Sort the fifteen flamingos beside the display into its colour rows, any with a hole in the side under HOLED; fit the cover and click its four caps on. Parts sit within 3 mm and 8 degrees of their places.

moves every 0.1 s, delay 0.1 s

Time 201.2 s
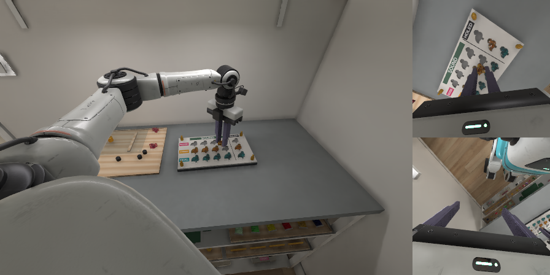C539 R581529236500600500427500568128e587481163 L518607378500600499573500432023e449540349 E543539

L507509503500492500500
L504506501500496500500
L502503500
L501501500
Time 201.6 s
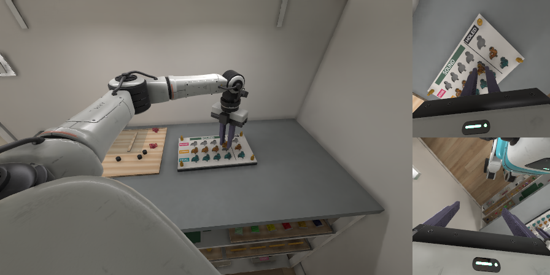C539 R581529236500600500427500568128e587482163 L522611379500600500582500442023e453541349 E543539

L500500500500500500500
L500500500
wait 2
L500503500500499500500
L499506500500498500500
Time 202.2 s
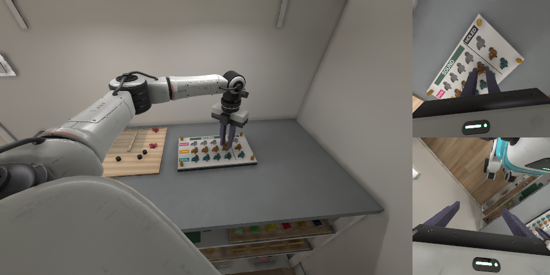C539 R581529236500600500427500568128e587482163 L522611379500600500582500442023e454541349 E543539

L499508500
L499508500
L500507500
L500505500
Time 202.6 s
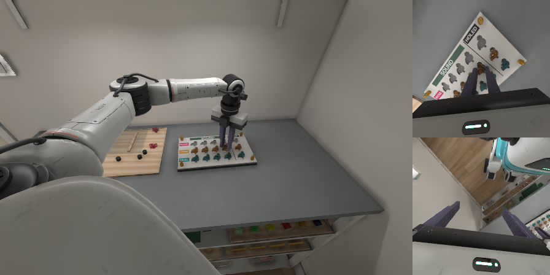C539 R581529236500600500427500568128e587482163 L522614379500600500583500444023e453543349 E543539

L500504500
L500503500
hold
hold
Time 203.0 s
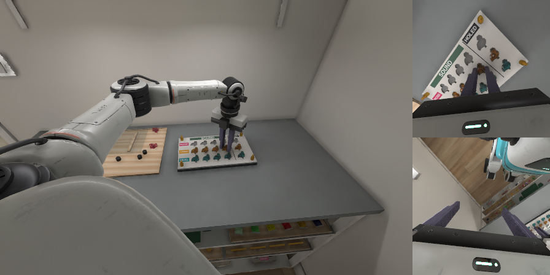C539 R581529236500600500427500568128e587482163 L522616379500600500583500444023e454543349 E543539

L500501500500500500510
L500501500500500500506
hold
hold
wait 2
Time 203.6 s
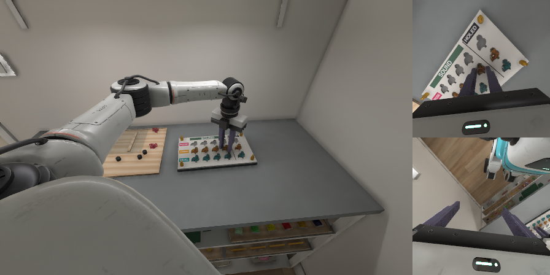C539 R581529236500600500427500568128e587482163 L522616379500600500583500444029e454543349 E543539

L500499500
L500494500
L499488500
L495484499500499500500
L489483499499499500504
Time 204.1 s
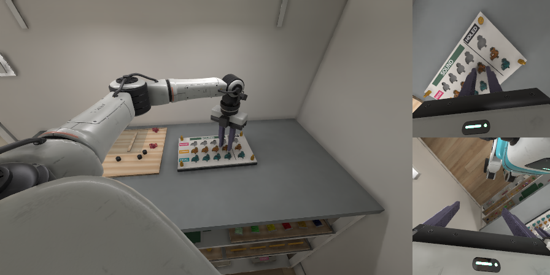C539 R581529236500600500427500568128e587482163 L521613379500600500583500444029e453542349 E543539

L478484498499499501500
L468486496498498501500
L456490495497497502500
L447493494496497503500
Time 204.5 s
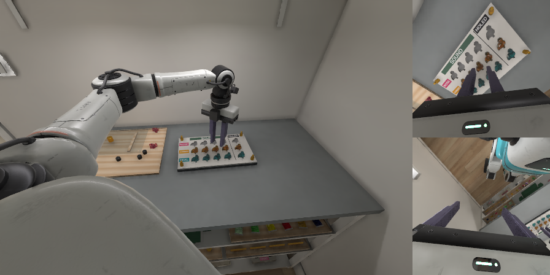C539 R581529236500600500427500568128e587482163 L510606378499600498584500446033e445540349 E543539

L441497493495497503500
L438499492495497503500
L437500491495497503500
L438500492495496503500
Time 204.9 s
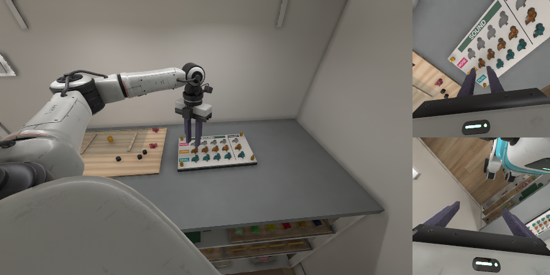C539 R581529236500600500427500568128e587482163 L484605375495600492587500450033e425540344 E543539

L438500493495496503500
L437500492495497503500
L438500492496497502500
L438500492496496503500
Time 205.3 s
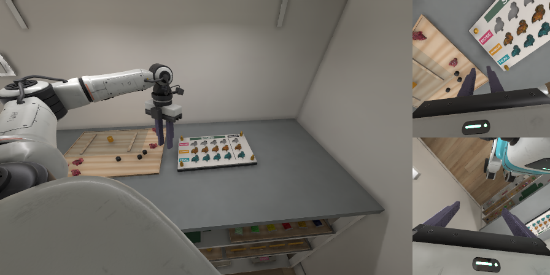C539 R581529236500600500427500568128e587482163 L457605371492598484589500455033e407539334 E543539

L437500492495496503500
L437499492495496503500
L438499492495497502500e479501476
L438500492495497503500e483502479
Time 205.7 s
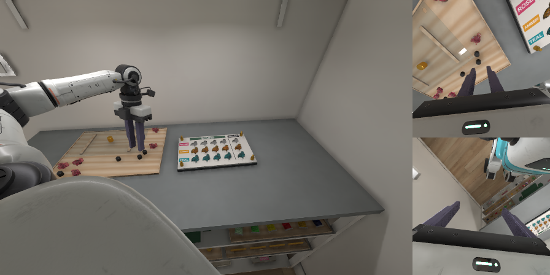C539 R581529236500600500427500568128e587481163 L429605368491597477592500460033e395538322 E543539

L438500493496496503500e485500481
L438499493496496502500e488498483
L438500492495497502500e491499486
L438500492495497503500e496495492
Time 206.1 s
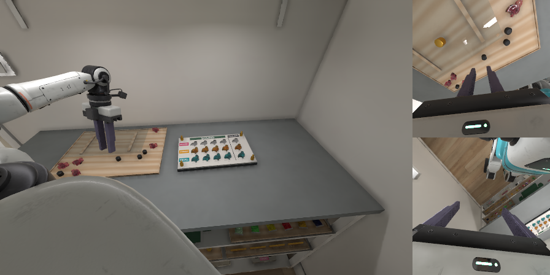C539 R581529236500600500427500568128e587482163 L402605364490595470594499465033e388538313 E543539

L438499493496497503500
L439499493496497502500
L443500493496497502500
L450502494496497502500
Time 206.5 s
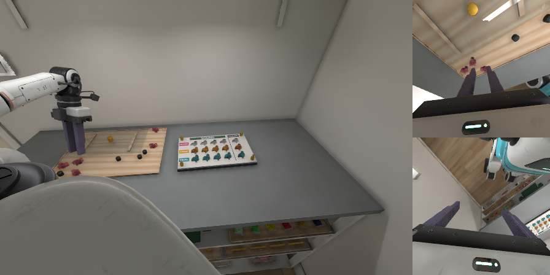C539 R581529236500600500427500568128e587482163 L375604361489592463595499470033e386537311 E543539

L460503496497498502500
L469504498498499502500
L480504499
L487503499499500502500
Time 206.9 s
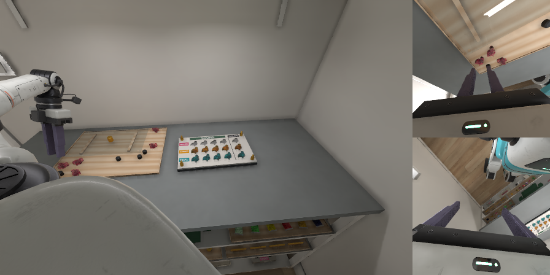C539 R581529236500600500427500568128e587482163 L359606359489590458596499474033e389537315 E543539

L493502500
L497501501
hold
hold
hold
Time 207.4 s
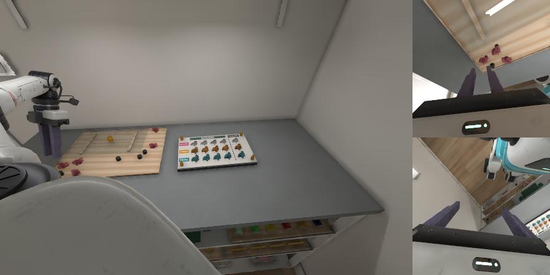C539 R581529236500600500427500568128e587481163 L356606359488590458596500473033e391537317 E543539

hold
hold
L501499500502501499500
L503497501504503498500
L507496502506506498500
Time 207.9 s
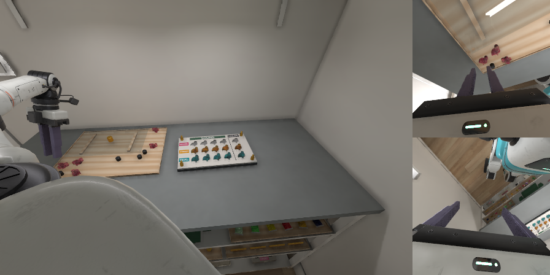C539 R581529236500600500427500568128e587481163 L356606359488591460596500472033e390537316 E543539

L510497502509509497500
L514499503512512495500e481501464
L517501504514513493500e483503461
L519505504515514491500e485505463
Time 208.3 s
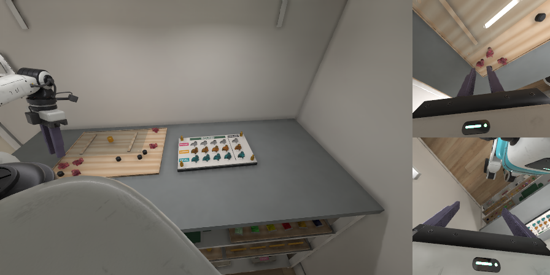C539 R581529236500600500427500568128e587482163 L361605360488596476591500458033e383536304 E543539

L519507503513514491500
L516512503511511493500
L512516502508508494500
L508515502505506495500
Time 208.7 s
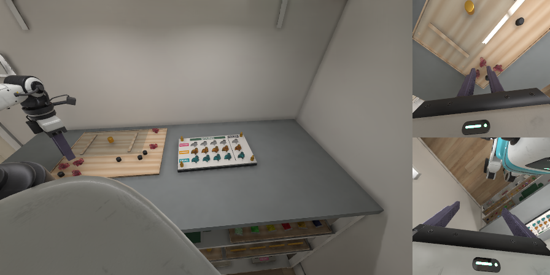C539 R581530236500600500427500568128e587482163 L369610361496600496581501442033e378539290 E543539

L505513501503504497500
L502509500
L501505500501500499500
hold
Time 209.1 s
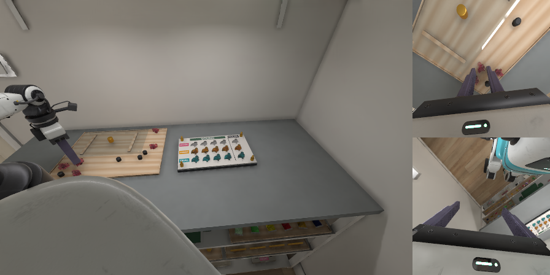C539 R581530236500600500427500568128e587482163 L371615362500600500578500438033e377541287 E543539

hold
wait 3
L499503500
L499506499500501501500
L500507499
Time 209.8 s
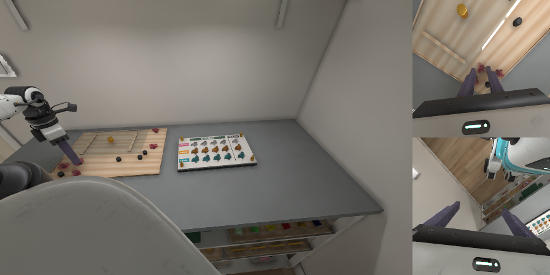C539 R581530236500600500427500568128e587482163 L370616362500600500578500438033e377541287 E543539

L500508500
L500506501
L500503500
hold
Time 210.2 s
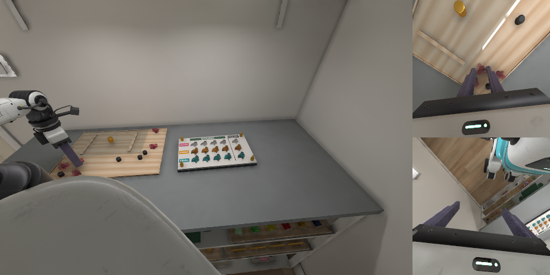C539 R581530236500600500427500568128e587482163 L371619362500600500578500437033e377542287 E543539

hold
L500500500500500500467
hold
hold
hold
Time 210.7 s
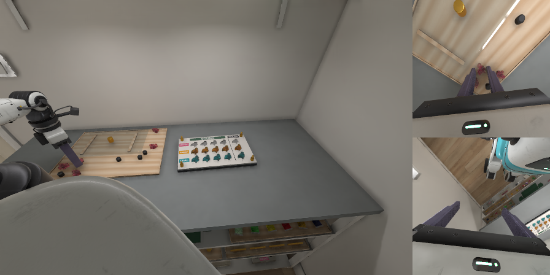C539 R581530236500600500427500568128e587482163 L371619362500600500578500437025e377542287 E543539

hold
hold
L500497500
L500494500
L500489500
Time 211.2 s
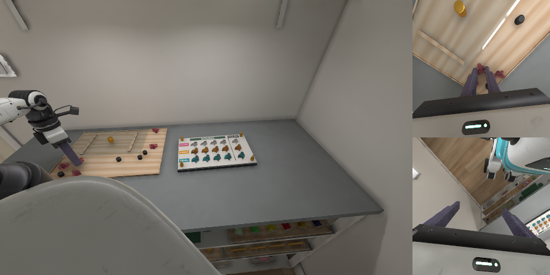C539 R581530236500600500427500568128e587482163 L371618362500600500578500437023e377541287 E543539

L501484500e499498500
L505482501e500499500
L511483502
L520485505
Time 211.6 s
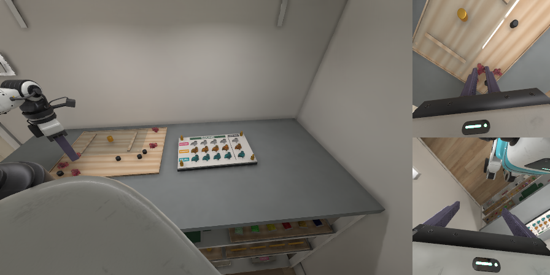C539 R581528236500600500427500568128e587482163 L372610362500600500578501437023e377540287 E543539

L530488507499499500500
L541491509
L549494511e503502515
L555497512
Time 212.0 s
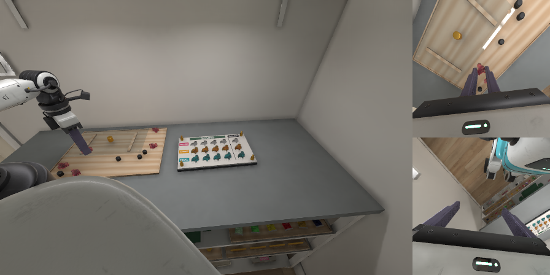C539 R581529236500600500427500568128e587482163 L387606365499600500578500438023e378538290 E543539

L558499513500499499500
L558500513
L558500513e512502530
L558501513500499500500e515504533
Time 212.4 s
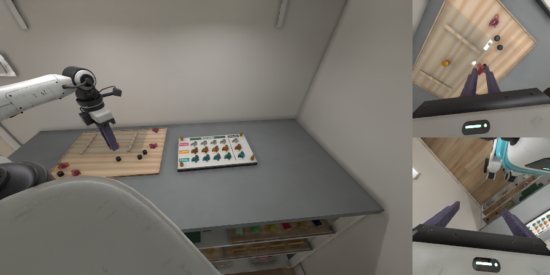C539 R581529236500600500427500568128e587482163 L412605371499600500579500439023e381538300 E543539

L558500513
L559500513500499499500
L559500513
L558500513
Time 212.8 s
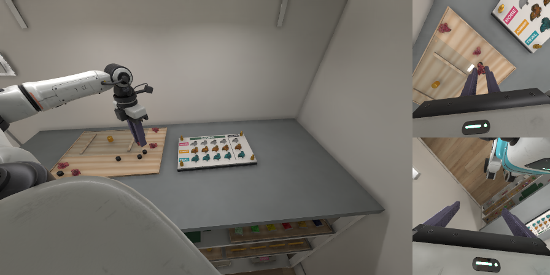C539 R581529236500600500427500568128e587481163 L438605376500600499580500440023e390538316 E543539

L558500513501499500500
L558500513
L557500512
L553502512500499499500
